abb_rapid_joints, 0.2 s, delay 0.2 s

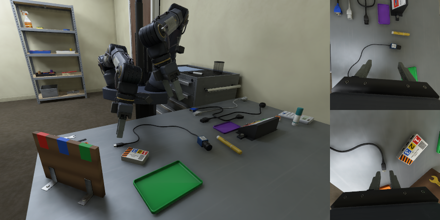R joints -38 90 -26 21 -6 74 98, 644 129 56, 24 -14 -96, 87 48 15, 25. L joints -2 39 1 70 -43 81 -41, 554 323 195, -8 38 -92, 83 54 15, 76. Torso joints 497. Camera 1152 382 372, -92 -15 -37, -17 99 3
T_ROB_R: MoveAbsJ [-37.8,90.0,-25.9,21.2,-5.5,74.0,98.1], vmax, fine, tool0;
T_ROB_R: g_MoveTo 25.0;
T_ROB_L: MoveAbsJ [-1.8,39.4,0.7,70.2,-43.2,81.5,-41.3], vmax, fine, tool0;
T_ROB_L: g_MoveTo 76.0;
Set_torso [497.4];

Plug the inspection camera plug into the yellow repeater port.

T_ROB_R: MoveAbsJ [-36.9,93.3,-25.9,20.3,-5.6,71.7,99.0], vmax, fine, tool0;
T_ROB_L: MoveAbsJ [-1.8,39.5,0.7,70.1,-43.2,81.5,-41.3], vmax, fine, tool0;
